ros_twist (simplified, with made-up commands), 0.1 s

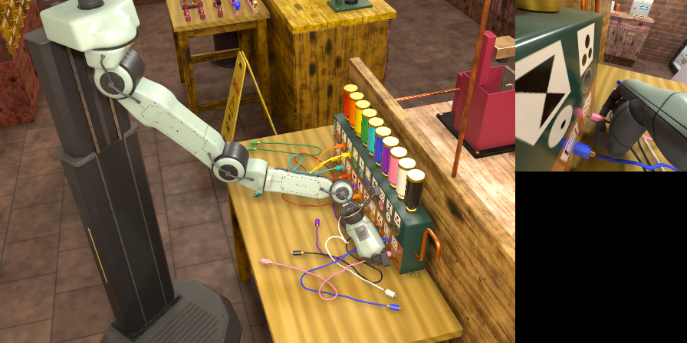R 747 337 31, 22 39 -90, 73 -68 -12, 2, tips 22 40 128, 24 69 131, 8 54 76, -14 52 67. Base. Camera 1251 -811 1331, -52 60 -61, 78 62 -6

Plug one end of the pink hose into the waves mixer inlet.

twist: {linear: {x: 0.003, y: 0.004, z: 0.001}, angular: {x: 0.00, y: 0.00, z: 0.00}}
gripper: {position: 0.000}
thumb: {thumb_x: 0.000, thumb_y: 0.000, thumb_z: 0.000}
index: {index_x: 0.000, index_y: 0.000, index_z: 0.000}
middle: {middle_x: 0.000, middle_y: 0.000, middle_z: 0.000}
ring: {ring_x: 0.000, ring_y: 0.000, ring_z: 0.000}
cmd_vel: {linear: {x: 0.000, y: 0.000}, angular: {z: 0.00}}
